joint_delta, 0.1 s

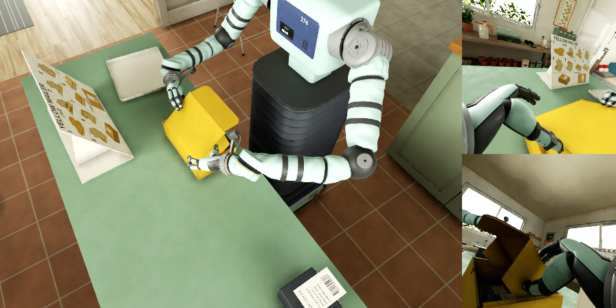R joints 15 25 -8 91 131 -63 -38, 470 -117 934, 8 86 -50, 57 37 73, 42, tips 13 12 104, 18 67 106, 4 67 105. L joints 42 50 -40 93 105 -48 51, 523 110 958, -24 -81 -54, -97 18 17, 78, tips 13 6 105, 18 -84 105, 4 -85 105. Torso joints 286. Base. Camera 763 625 1775, -31 -47 -83, -82 57 -1

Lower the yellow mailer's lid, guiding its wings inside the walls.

R500499500500500500500497t501501500i499496499m500500500 L589497434451531421676499t499500500i500500500m500500500
